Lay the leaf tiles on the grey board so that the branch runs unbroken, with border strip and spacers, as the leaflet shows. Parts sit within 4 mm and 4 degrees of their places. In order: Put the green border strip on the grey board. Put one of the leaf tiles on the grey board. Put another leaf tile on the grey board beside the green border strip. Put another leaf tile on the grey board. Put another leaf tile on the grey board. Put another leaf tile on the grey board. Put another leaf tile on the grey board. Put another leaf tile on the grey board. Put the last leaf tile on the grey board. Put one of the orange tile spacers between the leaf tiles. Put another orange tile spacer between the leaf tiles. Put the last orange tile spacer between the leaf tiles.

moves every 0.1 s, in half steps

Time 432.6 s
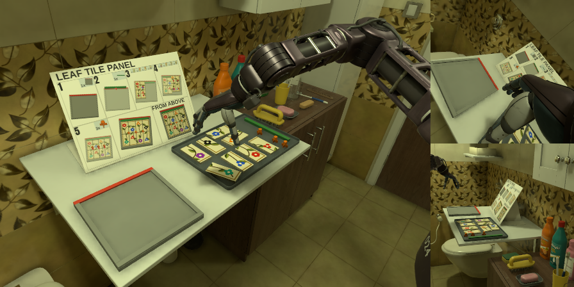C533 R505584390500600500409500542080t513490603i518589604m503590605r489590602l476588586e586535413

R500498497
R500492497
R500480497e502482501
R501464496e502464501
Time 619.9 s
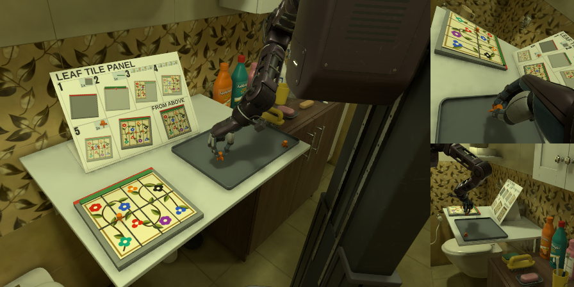C533 R508622426500600500400500498006t513531605i520548605m505549605r492535550l482534546e552544482

R396498406501498503500
R396498406501498503500
R394498403501498503500
R396500406501498504500
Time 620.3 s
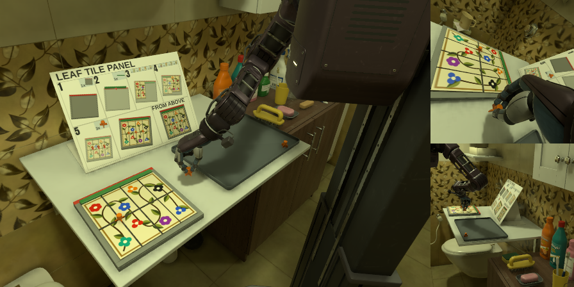C533 R489622409499600500400499497006t513531605i520548605m505549605r492535550l482534546e538563467

R400502407e420546416
R403506410501500504500t499507498l500500499e419534413
R414514422
R430524436
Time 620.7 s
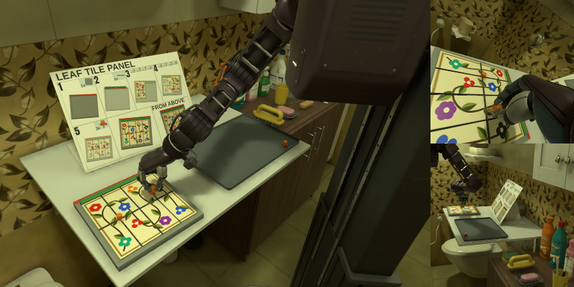C533 R466624388497600501400497496006t512530605i520548605m505549605r492535550l482534545e522571449

R458528461499498502500
R481526479
R496516494
hold
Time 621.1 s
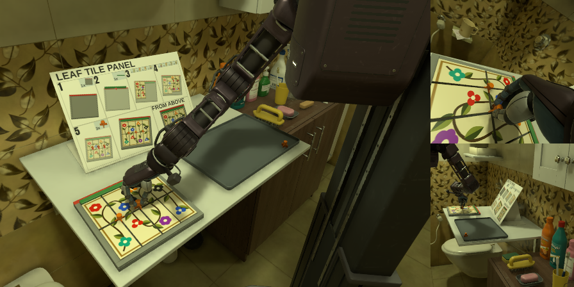C533 R460629382496600501400496495006t512530605i520548605m505549605r492535550l482534545e518573441

hold
hold
hold
hold
R503500499
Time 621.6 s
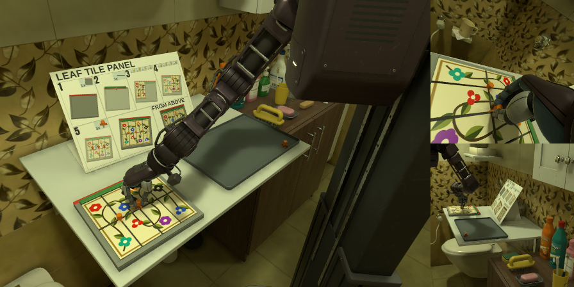C533 R460629383496600501400496496006t512530605i520548605m505549605r492535550l482534545e518573442

R504500499
hold
hold
hold
R499500496500502500500
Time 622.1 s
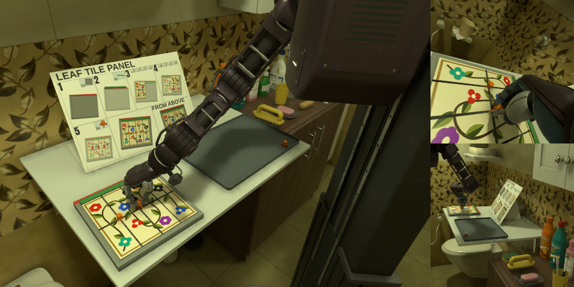C533 R460629383496600501400496496006t512530605i520548605m505549605r492535550l482534545e519573442

R499502496498504499500
hold
hold
hold
R501500498501502498500
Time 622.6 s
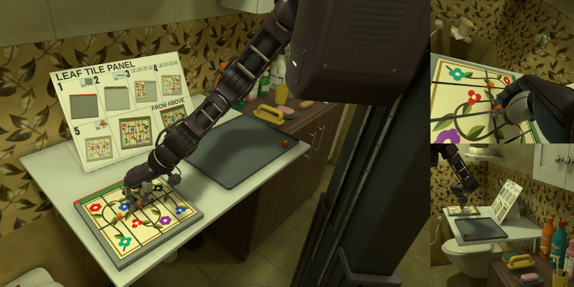C533 R460629382496600500400496497006t512530605i520548605m505549605r492535550l482534545e519573441

R501502498
R500502500500502500500
R500504500
R501504498
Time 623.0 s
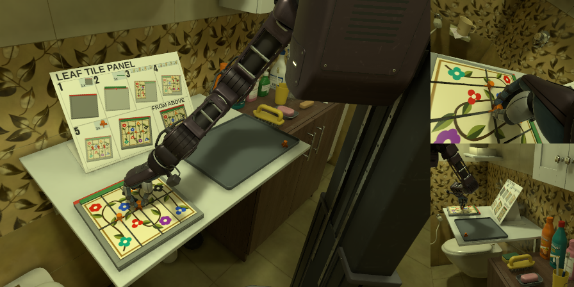C533 R460630383497600500400497499006t512530605i520548605m505549605r492535550l482534545e519573441

R501504498
R501504498
R501506498
R501508498
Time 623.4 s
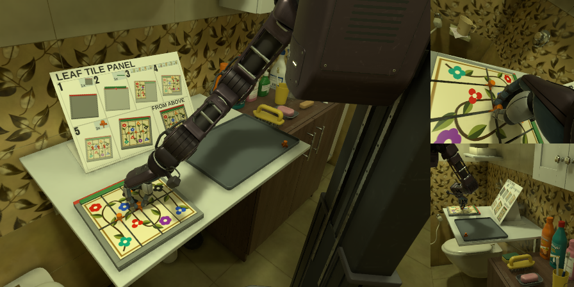C533 R460631383497600500400497499006t512530605i520548605m505549605r492535550l482534545e519573441

R501508498
hold
R501502496
hold
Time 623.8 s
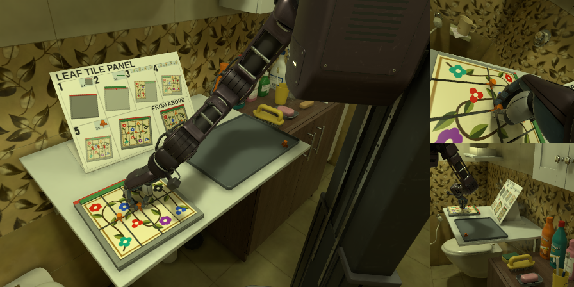C533 R460632383497600500400497499006t512530605i520548605m505550605r492535550l482534545e519574440

hold
hold
R501500498t500504499i499498499m500498499
Rt501500500i500499500m500499500
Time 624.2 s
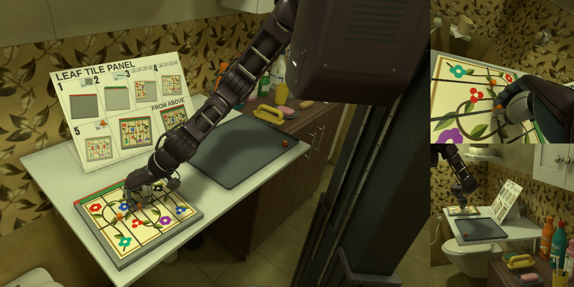C533 R460632383497600500400497499006t512530605i520548605m505550605r492535550l482534545e519574440

Rt500498500i500502500m500502500
Rt500496500i500504500m500504500
Rt500492500i500508500m500508500r500500501l500500501
Ri500507500r500499502l500500502
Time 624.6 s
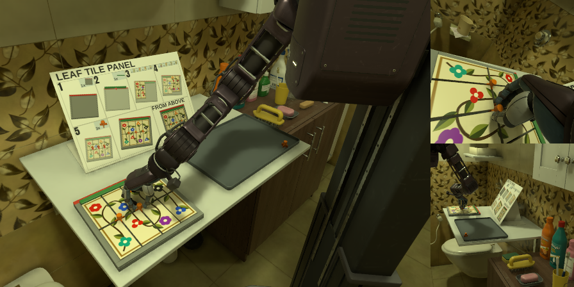C533 R460632383497600500400497499018t512524605i520554605m505556605r492535550l482534545e519574440

Rt500496500m500502500r500498503l500500503
Ri500501500r500498503
Rr500499502
Rr500500502l500500501
R501498498l500500501
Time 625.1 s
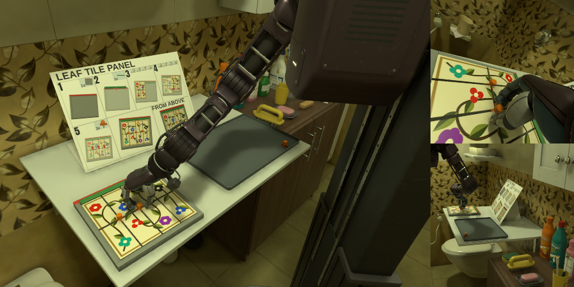C533 R460632383497600500400497499021t512522605i520556605m505556605r492533554l482534548e519574440

R501494498m501500500
R501490498r500501501l501499502
R501482498
R501482498
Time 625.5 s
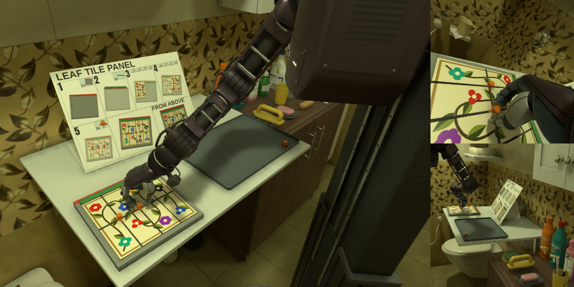C533 R460629383497600500400497499021t512522605i520556605m506556605r492534555l482533550e519573441

hold
hold
hold
R507492504i500501500
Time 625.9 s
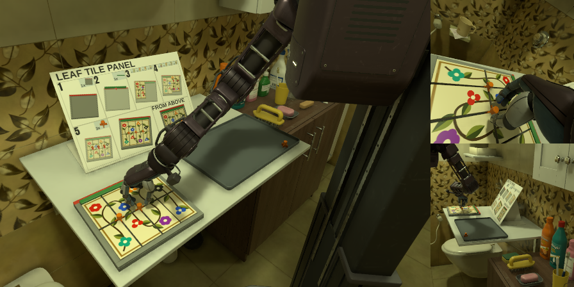C533 R460629383497600500400497499021t512522605i520556605m506556605r492534555l482533550e519573441

R519482512
R543480530e523488545
R564482548501498498500
R584488565
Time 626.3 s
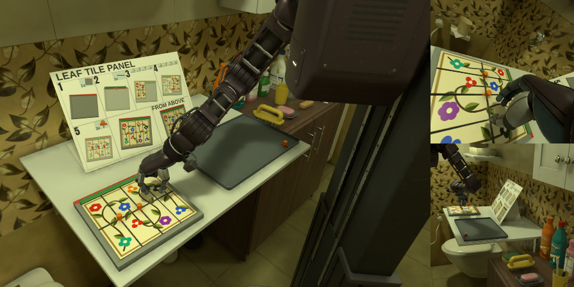C533 R470624391497600500400497498022t512522605i520557605m506556605r492534555l482533550e524571450

R598496575501498498500
R606500582501498498500
R609500581501498496500e576444583
R608500583501498496500e571432579
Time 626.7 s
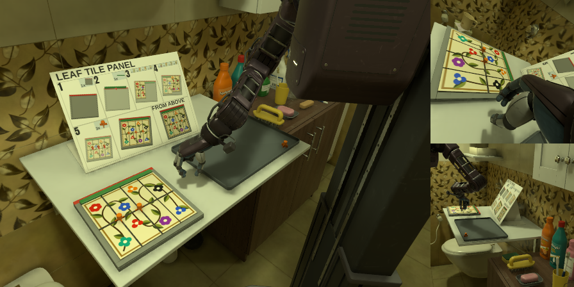C533 R493624408498600500400498496022t512522605i520557605m506556605r492534555l482533550e540563467

R606500582
R608502583499498497500
R606502582
R606500582501498498500
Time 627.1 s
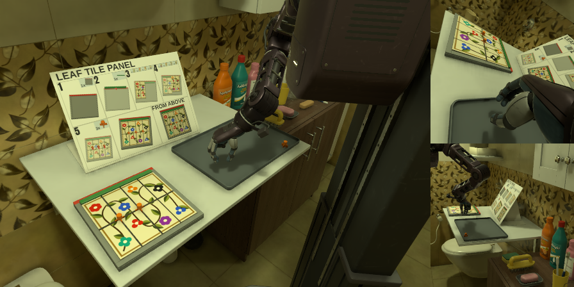C533 R512624424499600499400499495022t512522605i520557605m506556605r492534555l482533550e554546481

R608500583
R606500582501498498500
R606500582
R606502582
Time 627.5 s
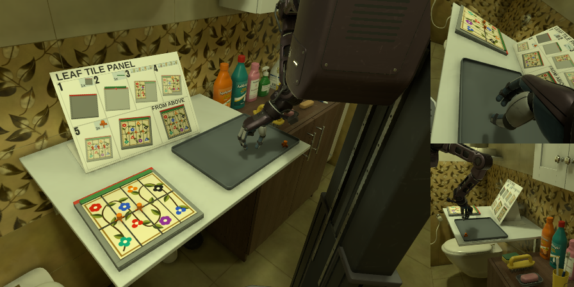C533 R538624444500600500400500494022t512522605i520557605m506556605r492534555l482533550e561529487

R606502582500498500500
R602500581
R599502578
R589510568
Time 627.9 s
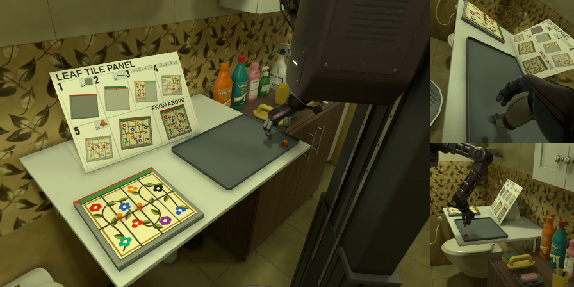C533 R560625462500600500400500493022t512522605i520557605m506556605r492534555l482533550e563522488

R574516557
R549520537503498499500
R526518519
R508512507
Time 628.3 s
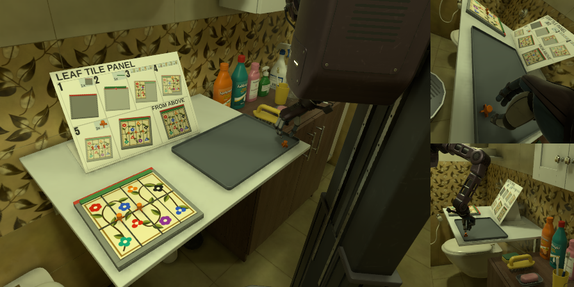C533 R570628469500600500400500492022t512522605i520557605m506556605r492534555l482533550e566526487

hold
hold
hold
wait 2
R494498498
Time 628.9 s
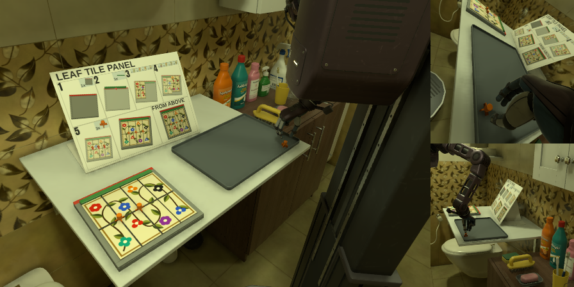C533 R570629469500600501400500492022t512522605i520557605m506556605r492534555l482533550e566526487

hold
hold
hold
R499500491
R498502487498500499500
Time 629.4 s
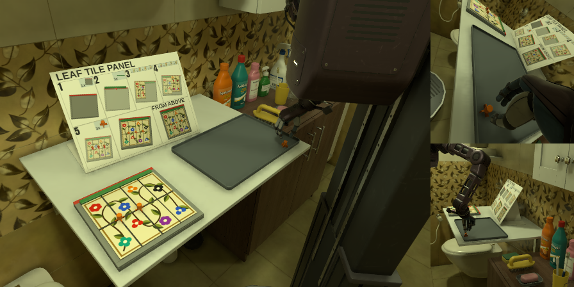C533 R570629469500600501400500492022t512522605i520557605m506556605r492534555l482533550e566526487

R499506485
R498512487
R499518491
R499520497
